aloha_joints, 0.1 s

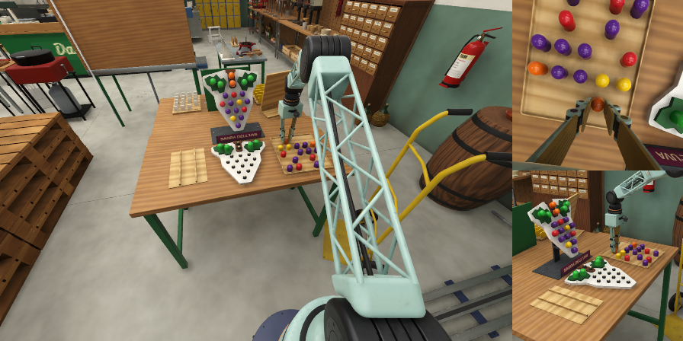R joints 14 65 59 0 57 -14, 1024 -240 865, 0 0 -100, 0 100 0, 33. Torso joints 158. Camera 59 191 1591, 69 -17 -70, -23 -97 0
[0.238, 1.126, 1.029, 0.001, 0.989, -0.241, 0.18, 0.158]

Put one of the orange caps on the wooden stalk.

[0.238, 1.113, 1.032, 0.001, 0.997, -0.241, 0.00, 0.158]
